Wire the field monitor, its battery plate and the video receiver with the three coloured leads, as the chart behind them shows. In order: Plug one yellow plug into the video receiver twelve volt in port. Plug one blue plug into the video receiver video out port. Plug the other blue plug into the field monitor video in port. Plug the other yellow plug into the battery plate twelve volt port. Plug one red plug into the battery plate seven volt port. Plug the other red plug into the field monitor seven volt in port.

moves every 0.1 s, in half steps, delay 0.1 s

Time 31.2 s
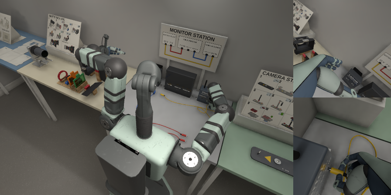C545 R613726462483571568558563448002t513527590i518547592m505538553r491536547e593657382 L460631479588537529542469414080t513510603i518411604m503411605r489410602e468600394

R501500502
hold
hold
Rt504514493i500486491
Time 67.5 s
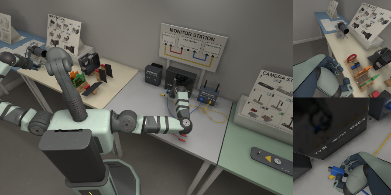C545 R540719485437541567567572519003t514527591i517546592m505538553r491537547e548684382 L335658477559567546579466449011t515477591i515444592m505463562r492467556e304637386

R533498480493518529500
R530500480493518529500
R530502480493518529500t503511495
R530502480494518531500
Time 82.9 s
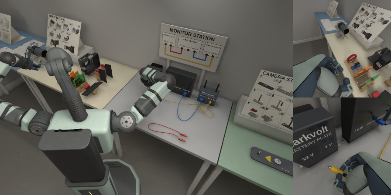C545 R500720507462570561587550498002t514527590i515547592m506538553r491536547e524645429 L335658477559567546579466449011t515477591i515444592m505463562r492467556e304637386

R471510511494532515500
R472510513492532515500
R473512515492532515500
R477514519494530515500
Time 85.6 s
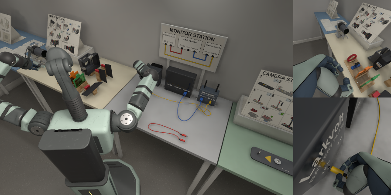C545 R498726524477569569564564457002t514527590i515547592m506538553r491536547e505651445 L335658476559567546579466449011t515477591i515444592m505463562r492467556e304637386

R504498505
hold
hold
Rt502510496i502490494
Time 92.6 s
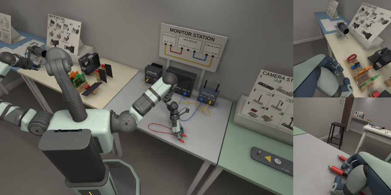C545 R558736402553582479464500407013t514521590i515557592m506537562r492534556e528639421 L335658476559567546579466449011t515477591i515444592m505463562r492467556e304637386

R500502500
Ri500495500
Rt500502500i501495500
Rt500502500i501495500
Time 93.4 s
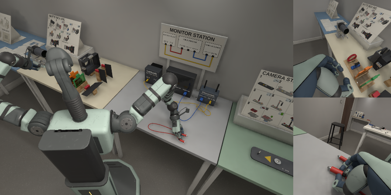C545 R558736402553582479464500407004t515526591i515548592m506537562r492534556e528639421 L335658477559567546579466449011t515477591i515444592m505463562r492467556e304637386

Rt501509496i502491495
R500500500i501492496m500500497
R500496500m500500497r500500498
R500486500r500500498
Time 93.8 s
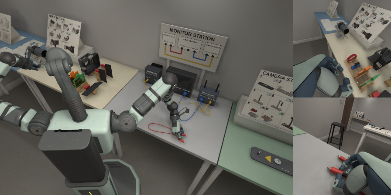C545 R558736402553582479464500407002t515527590i515547592m506537558r492534553e528639420 L335658477559567546579466449011t515477591i515444592m505463562r492467556e304637386

R502478499m500500497r500500498
R500472497
R499470498i502492496m500500498r500500498
R499480498m500500498r500500498
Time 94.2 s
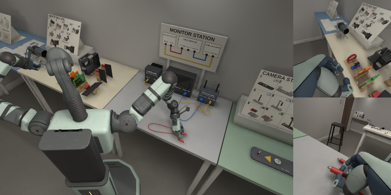C545 R558731402553582480464500407002t515527590i515547592m506537555r492534551e526634419 L335658477559567546579466449011t515477591i515444592m505463562r492467556e304637386

hold
Rt501509496i500491495m500501498r500501498
R502500499
hold
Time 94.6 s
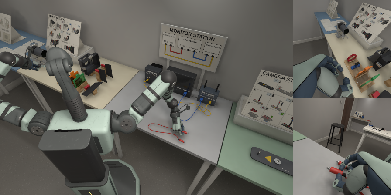C545 R558730402553582480464500407002t515527590i516546592m506538553r492535548e526634419 L335658477559567546579466449011t515477591i515444592m505463562r492467556e304637386

hold
R497498500r500501499
R488494517
R478488539503496500500
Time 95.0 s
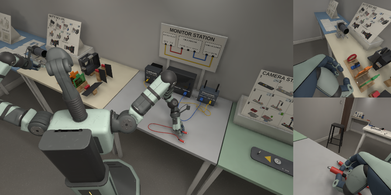C545 R557729402553582479464500407003t515527590i516546592m506538552r491536547e525633419 L335658477559567546579466449011t515477591i515444592m505463562r492467556e304637386

R467482561507488502500
R459478573509480505500
R458478574512474505500
R459478570516470507500
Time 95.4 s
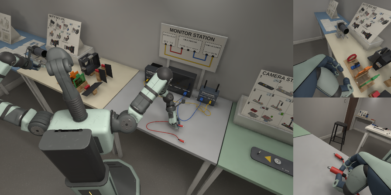C545 R550725417553584490475505403003t515527590i516546592m506538552r491536547e518628422 L335658477559567546579466449011t515477591i515444592m505463562r492467556e304637386

R461480569518468509500
R462482570518468509500e479476494
R464484569516468507500e481482495
R464486569516468507500e480484498
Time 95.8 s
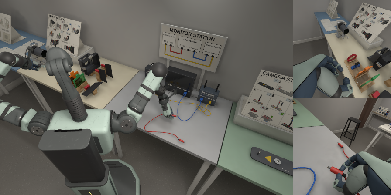C545 R541721434548587514498517401003t515527590i516546592m506538552r491536547e512623421 L335658476559567546579466449011t515477591i515444592m505463562r492467556e304637386

R462488570516468507500
R462490570516468507500
R462492570518466509500
R462494570518466509500
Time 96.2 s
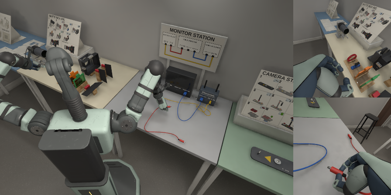C545 R532719450537586535521529407003t515527590i516546592m506538552r491536547e508620421 L335658477559567546579466449011t515477591i515444592m505463562r492467556e304637386

R465496571516468507500
R465500571516468507500
R463502572518468509500
R463504572518468509500
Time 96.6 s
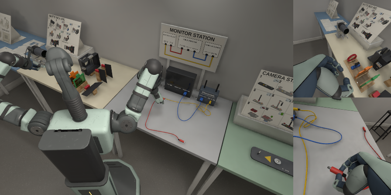C545 R524718467521582553541542419003t515527590i516546592m506538552r491536547e506620422 L335658477559567546579466449011t515477591i515444592m505463562r492467556e304637386

R465508571516468507500
R465510571516468507500
R465510571518468509500
R466510572518468509500
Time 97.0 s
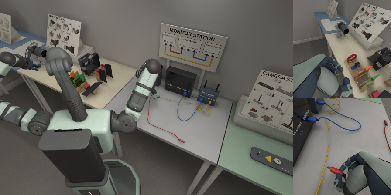C545 R515720484502575566556553437003t515527590i516546592m506538552r491536547e506622426 L335658477559567546579466449011t515477591i515444592m505463562r492467556e304637386

R466512575516468507500
R468516581515472506500
R485520580511480504500
R506522570505488503500
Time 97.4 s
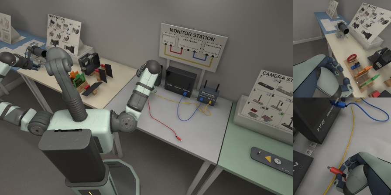C545 R508723502483567572565562457003t515527590i516546592m506538552r491536547e505629433 L335658477559567546579466449011t515477591i515444592m505463562r492467556e304637386

R516516551
R518506534
R510498515
R504496502503500500500
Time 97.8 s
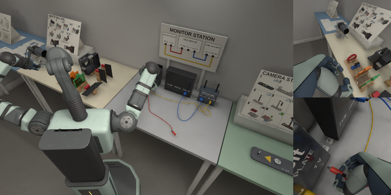C545 R510726513480566572566564460003t515527590i516546592m506538552r491536547e505634437 L335658477559567546579466449011t515477591i515444592m505463562r492467556e304637386

hold
hold
hold
R504500502498500501500
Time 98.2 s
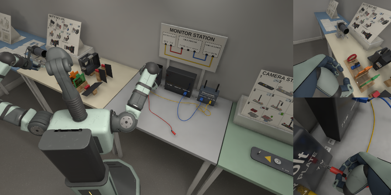C545 R511726513480565573566564461003t515527590i516546592m506538552r491536547e505634437 L335658477559567546579466449011t515477591i515444592m505463562r492467556e304637386

R505502506
R505502506
R504498507
R505498506
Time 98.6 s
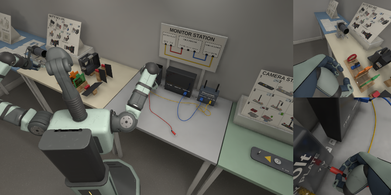C545 R511726515479566573566564460003t515527590i516546592m506538552r491536547e505635438 L335658477559567546579466449011t515477591i515444592m505463562r492467556e304637386

R505498506
R505498506
R505498506
R504498505500502500500
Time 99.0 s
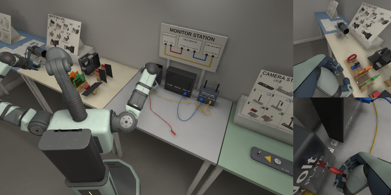C545 R512726516479566572566564460003t514527590i515546592m506538552r491536547e505636438 L335658476559567546579466449011t515477591i515444592m505463562r492467556e304637386

hold
R503498503500500500500
hold
hold
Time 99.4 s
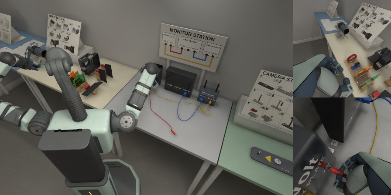C545 R512726516480566572565564460002t514527590i515546592m506538552r491536547e504636438 L335658476559567546579466449011t515477591i515444592m505463562r492467556e304637386

hold
Rt503514493i503486490m500499501
Rt504522487i505480484r500500501
R504498505t504523485i505479482m500500501
R505498506t504524485i505478481r500500499
R506498508m500501499r500500499
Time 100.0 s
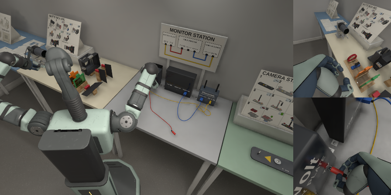C545 R512726517480566572565564460002t514528590i516547592m506538553r491536548e504636439 L335658476559567546579466449011t515477591i515444592m505463562r492467556e304637386

R508498509
R509498514
R510498515
R511496517
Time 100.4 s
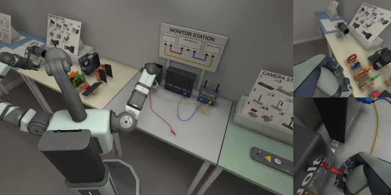C545 R513726517480567572565564459002t513528590i516547592m506538552r491536547e504637439 L334658476559566546579466449011t515477591i515444592m505463562r492467556e304637386

R511496517
R510498515
R510496515
R511496517
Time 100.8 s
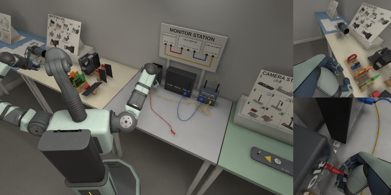C545 R513726518480567572565564459002t512528590i515547593m506538552r491536547e504638440 L334658476559566546579466449011t515477591i515444592m505463562r492467556e304637386

R511498517
hold
hold
R507498512t505518490i504482487
R506498508t502507497i501493496
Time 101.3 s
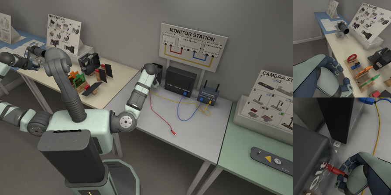C545 R513726519480567572565564459002t511528590i515547593m506538552r491536547e503638440 L334658476559566546579466449011t515477591i515444592m505463562r492467556e304637386

R503498503t500499500i500500501
R502496496i500501500
R503490487t500499500
R506482476t500499500i500501499
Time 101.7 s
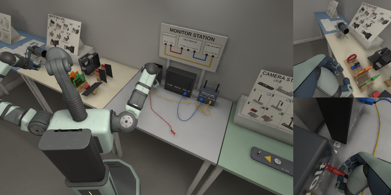C545 R514725518480566572565564460004t510527590i515548593m506538552r491536547e504636439 L335659477559567546579466449011t515477591i515444592m505463562r492467556e304637386

R509474461t500497500i500503499
R513470447500502500500t502494500i499508499m500499504r500499504
R519470429494510499500t503493501i499508499m500499505
R520474418492520499500t503496501m500500505r500499504
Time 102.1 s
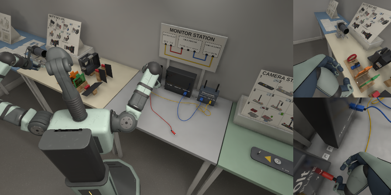C545 R517719507482567572564563457012t512521590i515555592m506537556r492535550e509629430 L335658476559567546579466449011t515477591i515444592m505463562r492467556e304637386

R519482422487528497500t502500501m500500505r500499504
R513490434485532497500m500500504r500499504
R512492443485534497500m499499504r500499503
R512494446485534497500
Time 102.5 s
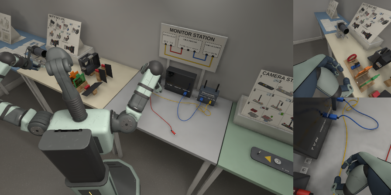C545 R520717492500574567553557437013t514521591i514557591m505537561r492534554e509624426 L335658477559567546579466449011t515477591i515444592m505463562r492467556e304637386

R512496446485534497500r500500501
R512496446486534499500
R512496446486534499500
R512496446485534497500
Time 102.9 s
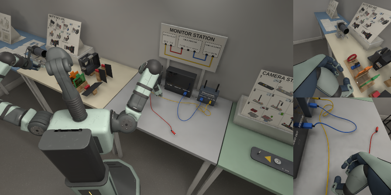C545 R523716479517581556535549420013t514521591i514557591m505536562r492534555e507622425 L335658477559567546579466449011t515477591i515444592m505463562r492467556e304637386

R513498447485534497500
R513500447485534497500
R513500447485534497500
R515500446485534497500
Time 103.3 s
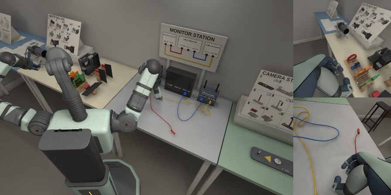C545 R526716467531586540513538408013t514522591i514557591m505536562r492534555e507622425 L335658477559567546579466449011t515477591i515444592m505463562r492467556e304637386

R515500446485534497500
R513502447486534499500
R513502447486534499500
R515504446485534497500
